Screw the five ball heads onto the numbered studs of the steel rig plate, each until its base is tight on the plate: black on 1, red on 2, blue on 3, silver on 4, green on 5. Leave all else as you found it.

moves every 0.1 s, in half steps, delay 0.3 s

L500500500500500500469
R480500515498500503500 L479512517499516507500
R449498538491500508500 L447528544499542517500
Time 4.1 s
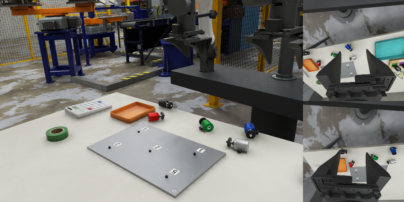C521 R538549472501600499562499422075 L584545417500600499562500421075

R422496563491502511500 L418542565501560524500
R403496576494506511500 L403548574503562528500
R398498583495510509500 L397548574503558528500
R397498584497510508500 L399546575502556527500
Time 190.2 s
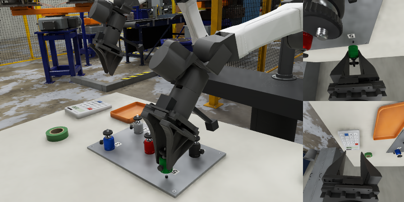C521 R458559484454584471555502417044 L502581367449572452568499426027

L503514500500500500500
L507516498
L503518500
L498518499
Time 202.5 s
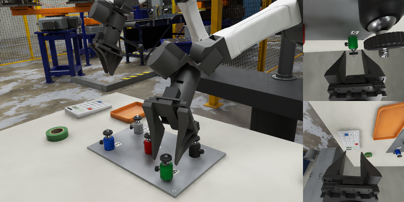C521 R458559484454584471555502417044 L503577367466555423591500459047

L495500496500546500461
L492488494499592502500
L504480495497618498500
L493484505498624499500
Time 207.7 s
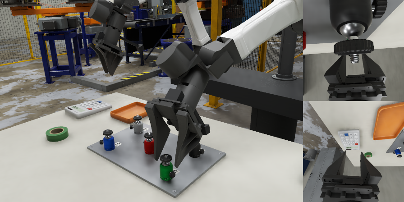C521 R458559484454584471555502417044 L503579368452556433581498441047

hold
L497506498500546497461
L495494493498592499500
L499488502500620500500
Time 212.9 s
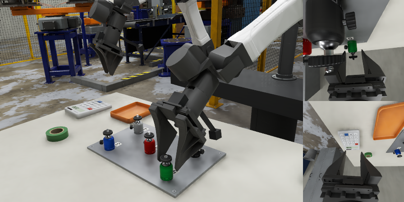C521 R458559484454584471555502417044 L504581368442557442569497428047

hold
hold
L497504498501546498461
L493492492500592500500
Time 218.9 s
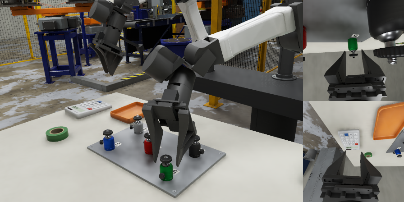C521 R458559484454584471555502417044 L503579368468555423592499461044

L499496507500622497500
L502508507499622494500
L503508505501622493500
L505502504499606494523
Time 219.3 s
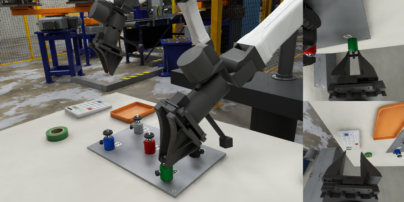C521 R458559484454584471555502417044 L502580367427555459547497412024

L504490501500532500500
L502478497502448504500
L510482500505398504500
L505480507503384505500
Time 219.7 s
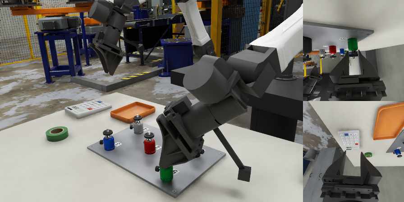C521 R458559484454584471555502417044 L501580369422557526465495407039

L502490507502380507500
L503498502502380504500
L506498499499380504500
L501498498499386504461
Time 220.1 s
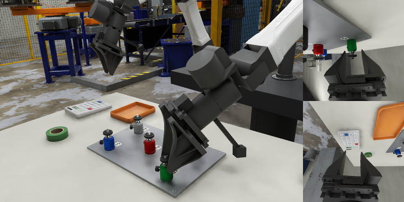C521 R458559484454584471555502417044 L503581368422557474530496405047

L498494499498456503500
L496490502496544502500
L495492506500602500500
L495494506497624498500
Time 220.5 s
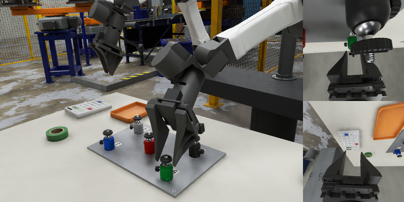C521 R458559484454584471555502417044 L503579367457556429585499448038

L498504506497630495500
L504518508497630490500
L512522507497598490500
L510520503499552494500
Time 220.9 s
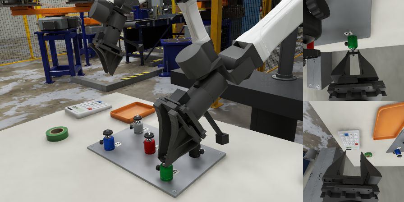C521 R458559484454584471555502417044 L502578367425554462544498410024

hold
hold
L504518501498550496500
L503518502497586495500
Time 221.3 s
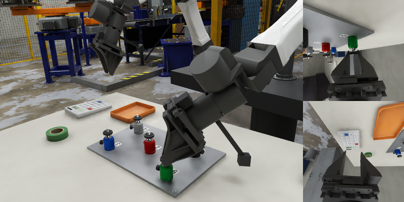C521 R458559484454584471555502417044 L502579368417556503494497400024

L503514502498576499500
L507514501
hold
hold
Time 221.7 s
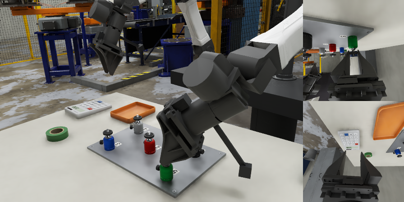C521 R458559484454584471555502417044 L501579368423557529463496407024

L505512497499506502521
hold
hold
hold
L510490497
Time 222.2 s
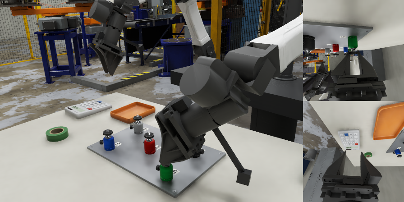C521 R458559484454584471555502417044 L502579369425557533457496410028

L516448492500504500500
L531416497499502502500
L548398507
L565396524
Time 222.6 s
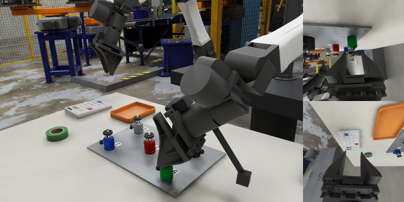C521 R458559484454584471555502417044 L502579368425557534456495411045

L579404532
L570432528
L543468517
hold
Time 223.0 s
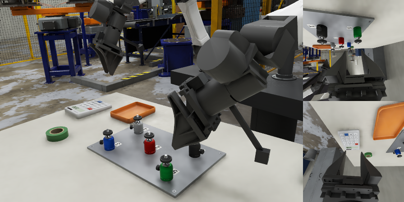C521 R458559484454584471555502417044 L510569370427559535455497411045

hold
hold
hold
hold
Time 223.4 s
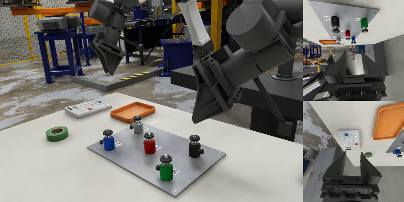C521 R458559484454584471555502417044 L520559374425557534455494411045

hold
hold
hold
hold
